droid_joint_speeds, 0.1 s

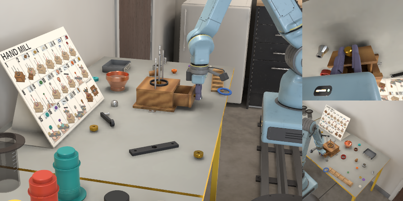R joints -15 28 7 130 -16 27 23, 414 135 802, -2 -1 -100, 0 100 -1, 19. Torso joints 427. Base. Camera 232 1560 1312, 23 -91 -35, -97 -25 2

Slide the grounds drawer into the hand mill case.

[0.04, 0.11, -0.04, -0.26, -0.06, 0.09, -0.09, 0.99, 0.000, 0.000, 0.000, 0.00]
